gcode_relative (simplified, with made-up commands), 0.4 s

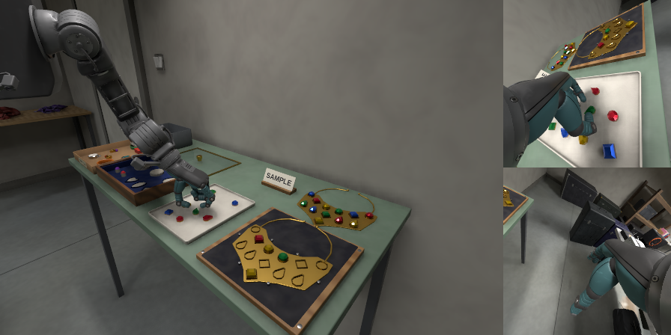R 383 70 203, 0 0 -100, 100 0 0, 96, tips 15 -12 123, 21 106 124, 4 106 125, -13 107 122. L 336 447 19, -1 0 -100, -52 -85 1, 15, tips 17 -26 107, 17 -68 107, 7 -44 74, -10 -41 66. Base. Camera 948 322 394, -83 40 -39, 44 90 -2

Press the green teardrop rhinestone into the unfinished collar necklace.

T2 G91 G1 X0.1 Y-0.2 Z-13.1 A0.0 B0.0 C0.5 S7.5
T2 M100 (thumb) 0.1 -5.1 -0.1
T2 M100 (index) 0.3 4.7 0.8
